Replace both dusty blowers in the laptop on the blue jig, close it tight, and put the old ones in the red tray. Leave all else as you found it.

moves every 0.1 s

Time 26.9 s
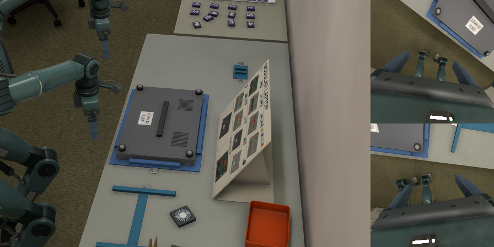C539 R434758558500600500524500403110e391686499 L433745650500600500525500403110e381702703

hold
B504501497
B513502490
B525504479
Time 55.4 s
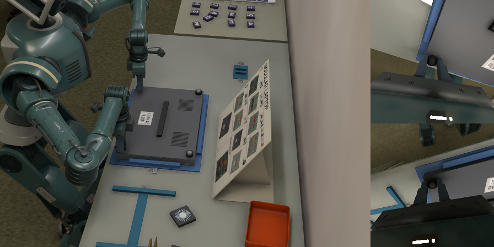C539 R453793572501600500503500600024e437742499 L463793658500600500515500401024e455730732

R500500501499439500500 L499500499500439500500e501501498
R500500501499440500500 L499500499500440500500
R500500501499440500500e503492499 L499499498500440500500
R500500501500439500500 L500499498500440500500
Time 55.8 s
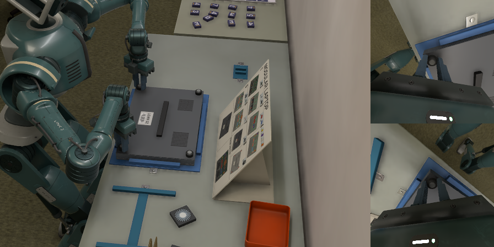C539 R453793572500600500424500565024e437739499 L462793658500600500587500450024e455731732

R500500501500439500500 L500500498500439500500
R500500501500440500500 L500500498500439500500e501501500
R500500501500440500500 L500500498499440500500
R500500501500439500500 L501499498499440499500
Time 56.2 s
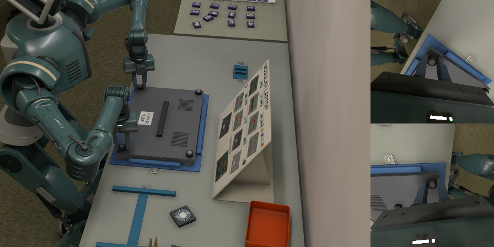C539 R453793572500600500402500480024e438737499 L462793658500600501593500538024e455732732

R500500501500439500500e502493500 L501500498500440500500
R500500501500439500500 L501500498500439500500
R500500501500440500500 L502500498500439499500e501501500
R500500501500439500500 L502500498500439499500
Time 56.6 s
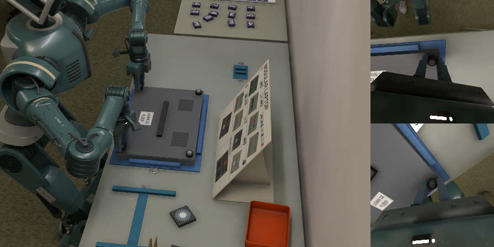C539 R453793572500600500455500411024e438734499 L462793658499600501528500596024e455733732

R500500501500439499500 L502499498500440499500
R500500501499439499500 L502499499500439499500
R500500501499440500500e503493501 L501499499500439499500e500502500
R500500501499440500500 L501500499500440499500
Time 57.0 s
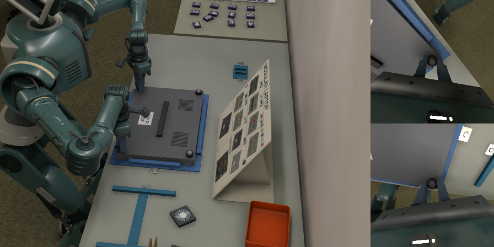C539 R453793572500600500541500409024e439732499 L462793658499600500442500582024e454735732

R500500501500439500500 L501499499500440499500
R500500500500443500500 L501499500501444500500e501501500
R500500500499465500500 L501500500500465500500
R500500500500487500500 L500500500500486500500
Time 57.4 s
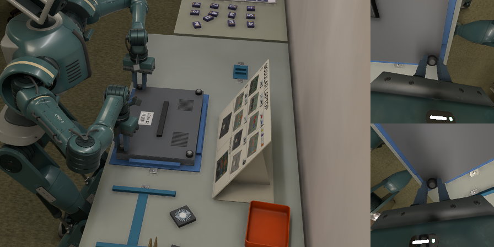C539 R453793573500600500592500462024e439731499 L462793658499600500402499521024e454735732

R500500500500498500500 L500500500
hold
R500500500500500500514 L500500500500501499514
R500500500500499500500 L500500500500499499500
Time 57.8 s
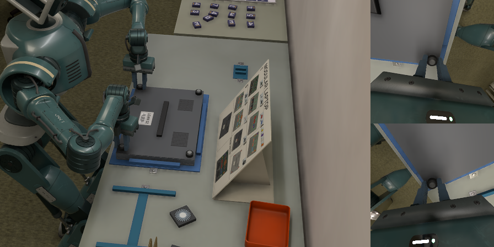C539 R453793573500600500593500464027e439731499 L462793658500600500402500519027e454735732

R500500500500502500500 L500500500500502500500
R500500500500523500500 L500500500500523501500
R500500500500547500500e500502500 L500500500500547500500
R500500500500559500500 L500500500500559500500
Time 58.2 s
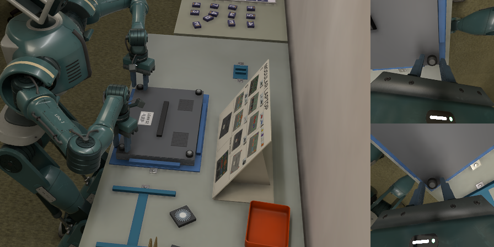C539 R453793573500600500576500435038e439731499 L462793658500600500414500551038e454735732

R500500500500560500500 L500500500500560500500
R500500500501560500500 L500500500500560500500e501495500
R500500500501560500500 L500500500500560500500
R500500500500560500500e500504500 L500500500500560500500
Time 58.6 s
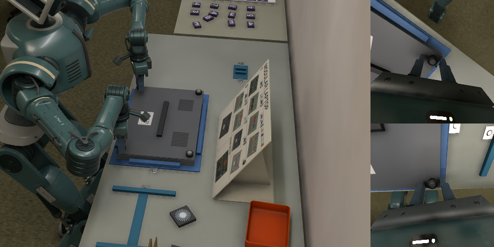C539 R453793573500600500497500400038e438734499 L462793658500600500485500599038e455734732

R500501500500561500500 L500500500500561500500
R500500500500561500500 L500500500500561500500
R500500500501561500500e499503500 L500500500500561500500e500495501
R500500500501560500500 L500500500500560500500
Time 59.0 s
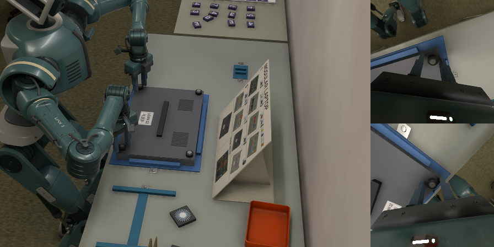C539 R453793573500600500420500441038e438736499 L462793658500600500568500573038e455733732

R500500500500560500500 L500500500500561500500
R500500500500560500500 L500500500500560500500
R500500500500561500500 L500500500500560500500e501494500
R500500500501561500500e499502501 L500500500500560500500
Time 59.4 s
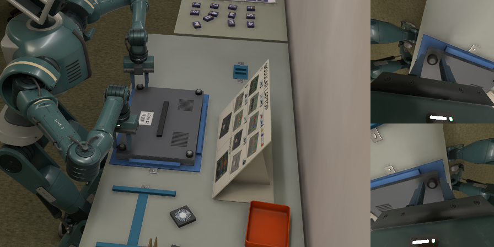C539 R453793573500600500404500526038e438738499 L462793658500600500600500492038e455731732

R500500500501560500500 L500500500500560500500
R500500500500560500500 L500500500500561500500
R500500500500560500500 L500500501500561500500
R500500500500560500500 L500500500500560500500
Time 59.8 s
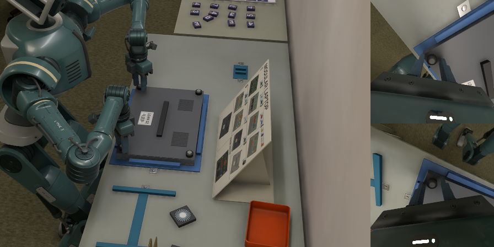C539 R453793573500600500460500591038e437740499 L462793658500600500556500417038e455730732

R500500500500557500483 L500500500500557500483e501496498
R500500500500538500500 L500500500501537500500
R500500500500511500500 L500500500500511500500
R500500500500478500500 L500500499500479500500
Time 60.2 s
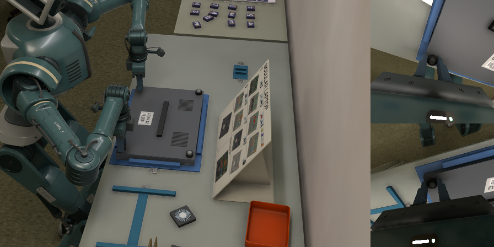C539 R453793573500600500513500599024e437742499 L462793658500600500505500400024e455729732

R500500500500453500500e501493499 L500500499500453500500
R500500500500442500500 L500500499500441500500
R500500500500440500500 L500500499499439500500
R500500500500439500500 L500500499499439500500e499501500
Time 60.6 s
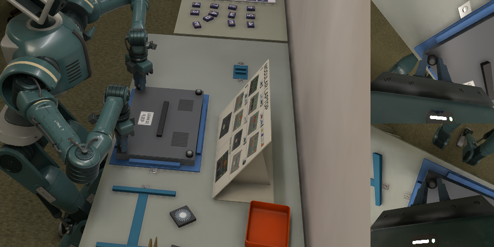C539 R453793573500600500440500580024e437740499 L462793658500600501574501432024e455731732

R500500500500439500500 L500500499500439500500
R500500500500440499500e501493500 L500500499500440500500
R500500500500439499500 L500500499499439499500
R500500500499440500500 L500500499499439499500
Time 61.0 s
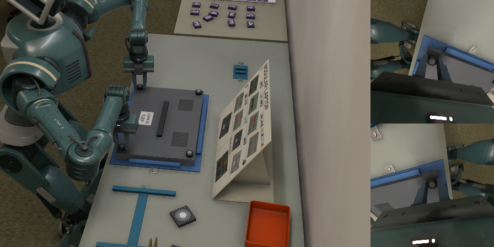C539 R453793573501600501400501502024e438737499 L462793658500600500599500516024e455732732

R500500500499439500500 L500500499500439500500
R500500500500439500500e502492500 L500500499500440500500e500501498
R500500500500440500500 L500500499500440500500
R500500500500440500500 L500500499499439500500
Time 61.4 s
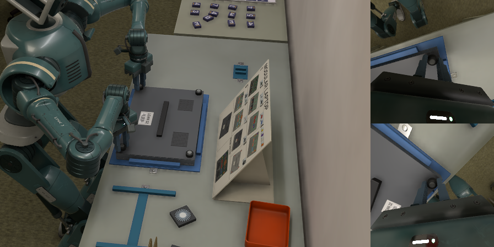C539 R453793573501600500436501423024e438734499 L462793658500600501549500587024e455733732

R500500500499440500500 L500500499499440500500
R500500500499440500500 L500500499500440499500e500502501
R500500500500439500500 L500500499500439500500
R500499500500439500500 L500499499500439500500
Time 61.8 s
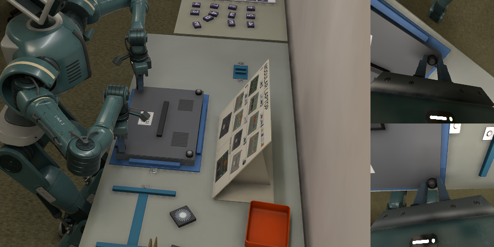C539 R453793573500600500520500402024e439733499 L462793658500600500462500593024e455734732

R500498500500439500500e502492501 L500498499500440500500e500501500
R501498501499440500500 L500498499500440500500
R500499501499443500500 L500498499500443500500
R500499500500464500500 L500499500500464500500
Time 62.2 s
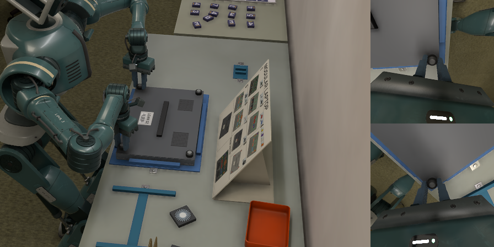C539 R453792573500600500588500453024e439730499 L462792658500600500405500530024e455735732

L500500501500487500500
R500500500500498500500
L500500500
L500500500500500500500
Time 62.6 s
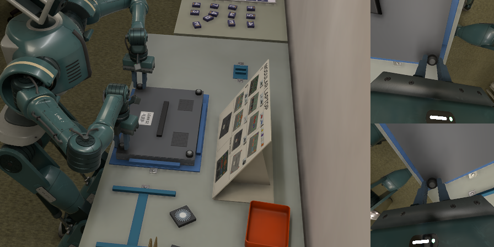C539 R453792573500600500593500464024e439730499 L462792658500600500402500519024e454736732

R500499500 L500498500
R500491500 L501490500
R500483497500503500500 L504482501500503500500
R499484482500518500500 L520483504500520500500
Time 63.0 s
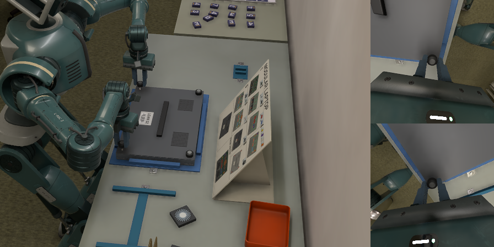C539 R453788572500600500593500462024e439728499 L463788658500600500402500521024e454734732

R498490466500533500500 L538489506500539500500e501489501
R497500458500541500500e453497472 L548495508500548500500
R497510459500542500500e454501478 L550498508500549499500
R499525470500542500500e467508486 L551500509500550499500
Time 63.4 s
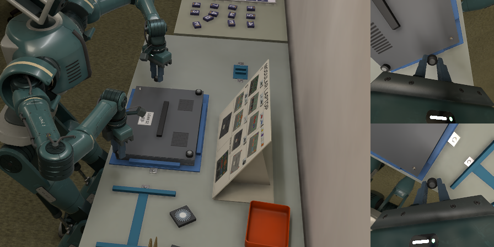C539 R452788556501600500559500419024e421727488 L481785661499600500434500575024e456731732

R500536482500541500500e482513493 L551501509500550500500
R500533493500541500500e496513500 L551501509500549500500
R500524498500539500500 L552500509500549499500
R500515500500524500500 L552500509500550499500
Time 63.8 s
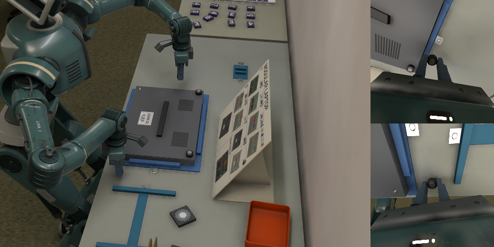C539 R452801552500600500502500400024e417733487 L503785666499600500501500600024e461730727

R500507500500509500518 L551501508500550499500
R500503501 L551505508500550499500
L549511508500550499500
L539525507500550499500
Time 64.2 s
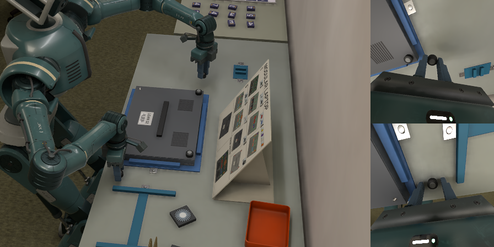C539 R452803552500600500494500400042e417734487 L525787670499600500568501574024e468731718

L526536505500549499500
L513536502500549499500
L504528500500546499500
L501518500500530500500
